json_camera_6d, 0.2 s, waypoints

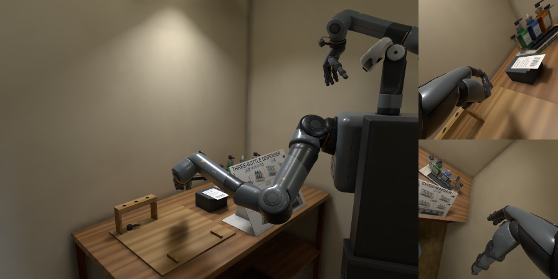R 540 -254 1225, 36 93 3, -11 1 99, 96, tips 17 -13 122, 29 106 123, 6 107 125, -18 107 121. L -105 230 1237, -4 87 50, 20 50 -84, 0, tips 35 -77 94, 30 -110 121, 6 -40 65, -13 -37 59. Base. Camera 653, -1 -97 -23
{"right": {"position": [0.540, -0.254, 1.225], "rotation": [-0.926, 0.363, -0.107, -0.111, 0.009, 0.994], "gripper": 0.096, "thumb": [0.017, -0.013, 0.122], "index": [0.029, 0.106, 0.123], "middle": [0.006, 0.107, 0.125], "ring": [-0.018, 0.107, 0.121]}, "left": {"position": [-0.105, 0.230, 1.237], "rotation": [0.979, -0.065, 0.193, 0.199, 0.497, -0.844], "gripper": 0.000, "thumb": [0.035, -0.077, 0.094], "index": [0.030, -0.110, 0.121], "middle": [0.006, -0.040, 0.065], "ring": [-0.013, -0.037, 0.059]}, "base": [0.000, 0.000, 0.000]}

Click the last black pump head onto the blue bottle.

{"right": {"position": [0.540, -0.254, 1.225], "rotation": [-0.925, 0.364, -0.106, -0.111, 0.008, 0.994], "gripper": 0.096, "thumb": [0.017, -0.013, 0.122], "index": [0.029, 0.106, 0.124], "middle": [0.006, 0.107, 0.125], "ring": [-0.018, 0.107, 0.121]}, "left": {"position": [-0.137, 0.253, 1.202], "rotation": [0.953, -0.082, 0.293, 0.293, 0.507, -0.811], "gripper": 0.000, "thumb": [0.035, -0.078, 0.095], "index": [0.029, -0.110, 0.121], "middle": [0.006, -0.041, 0.064], "ring": [-0.013, -0.038, 0.060]}, "base": [0.000, 0.000, 0.000]}
